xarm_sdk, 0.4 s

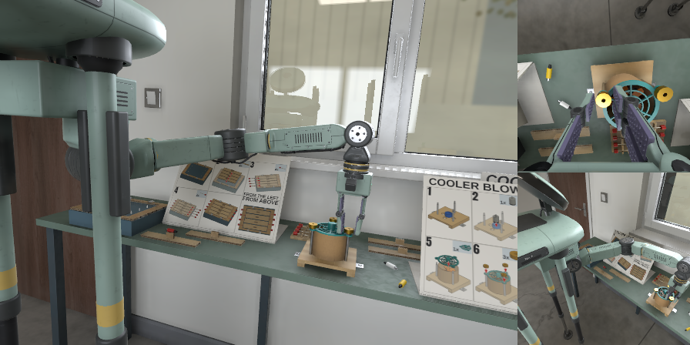R 530 -532 854, 1 0 -100, 10 100 0, 31. Base. Camera -302 -538 1114, 94 30 -16, 32 -95 6
arm.set_servo_cartesian([529.8, -531.5, 854.0, 179.8, 0.3, 174.3])
arm.set_gripper_position(218)
base.move(0.0, 0.0, 0.0)

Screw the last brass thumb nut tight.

arm.set_servo_cartesian([530.3, -531.4, 854.1, 180.1, -0.1, 229.6])
